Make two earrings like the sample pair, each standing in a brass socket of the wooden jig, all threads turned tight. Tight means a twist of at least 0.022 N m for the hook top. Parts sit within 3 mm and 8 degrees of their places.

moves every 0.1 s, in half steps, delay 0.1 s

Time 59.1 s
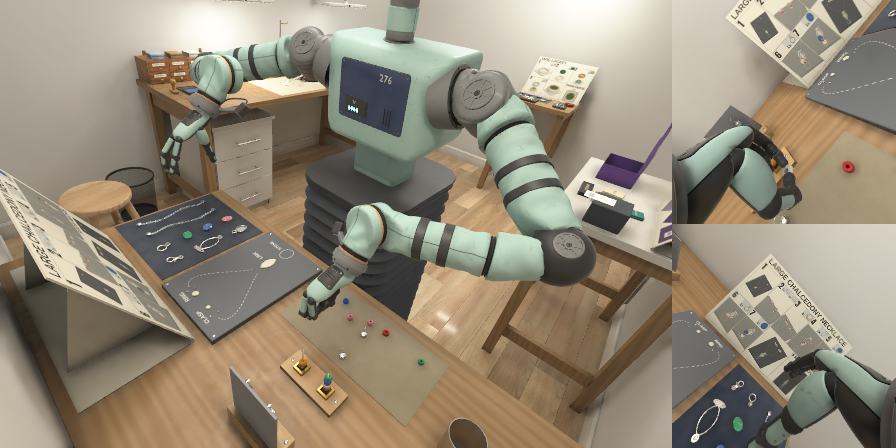C534 R430590426500600500431500428081t513490603i518589604m503590605e418559511 L504628356500600500572499569003t514473590i515452592m506464555e592573349

L479488413499492501500
L487502442
L494506472500498500500
L500502492
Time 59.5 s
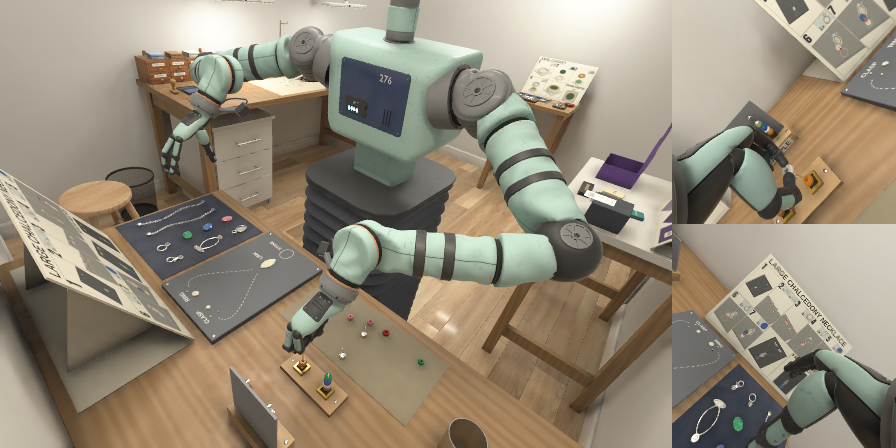C534 R430590426500600500431500428081t513490603i518589604m503590605e418559511 L500627339500600500569500572003t514473590i516452592m506463554e589568346

hold
hold
hold
L500506503
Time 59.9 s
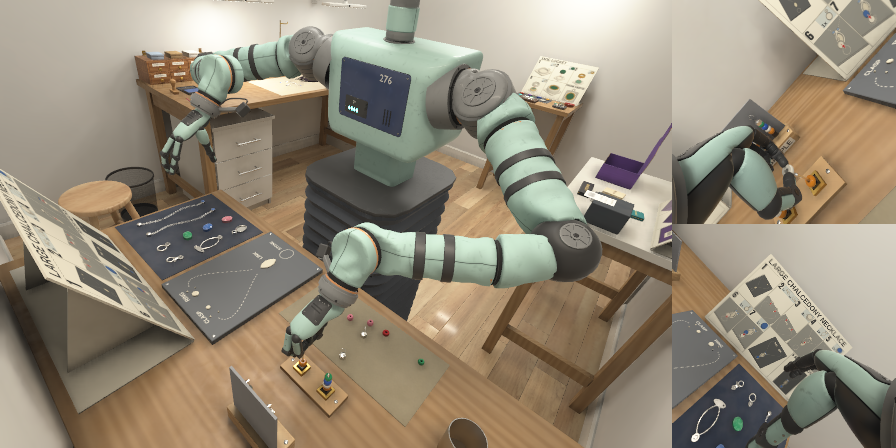C534 R430590426500600500431500428081t513490603i518589604m503590605e418559511 L500627339500600500569500573003t514473590i516452592m506463554e589568346

L499516501
L501524501
L503530500
L501532501
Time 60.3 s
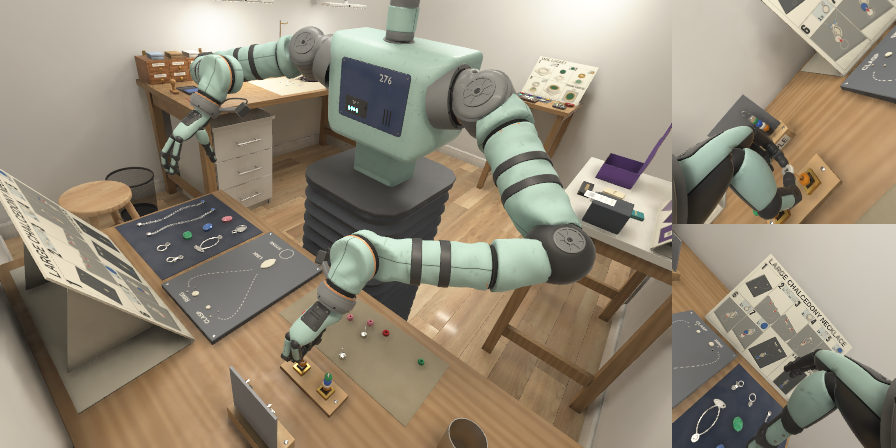C534 R430590426500600500431500428081t513490603i518589604m503590605e418559511 L500633339500600501569500573003t514473590i516452592m506463554e588571347

L501528501
L501514501
L501502501
hold
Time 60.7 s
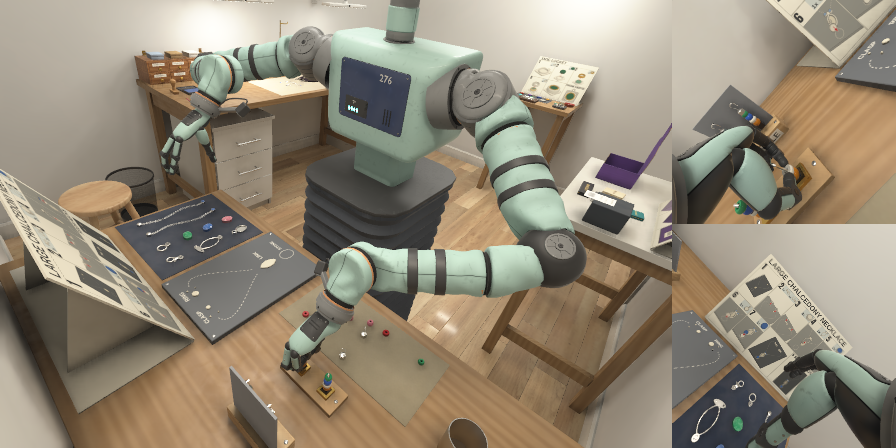C534 R430590426500600500431500428081t513490603i518589604m503590605e418559511 L500637339500600500569500573003t514474590i516452592m506463554e588573348

hold
hold
Lt501497499i500502499
L501498501499502501500t500499500i500501500
Lt500501500i500499500
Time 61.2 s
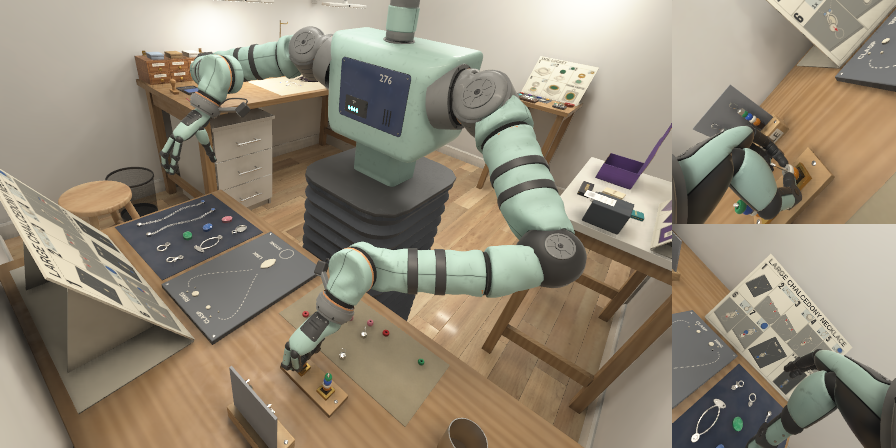C534 R430590426500600500431500428081t513490603i518589604m503590605e418559511 L500637339500600500569500573003t515474591i515452592m506463554e588574348

L501496501t500502500i500498500
Lt500503500i500498500
L501492501t500503500i500497500
L501478501500498500500t499506500i499492500m500500502e497484492
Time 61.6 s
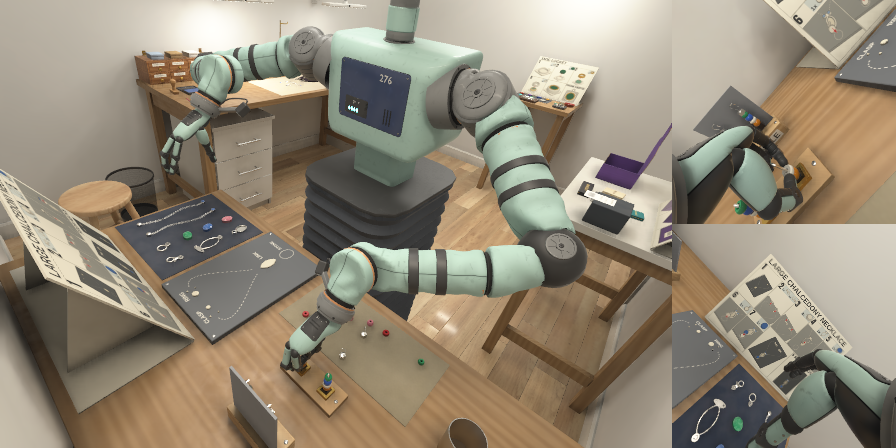C534 R430590426500600500431500428081t513490603i518589604m503590605e418559511 L500637339500600500569500572006t514475591i515450592m506463554e588574348

L503462506t500503500m500501505
L516450530500502500500m500500505
L528450558500506500500m500500505
L541474582500508500500m500500504
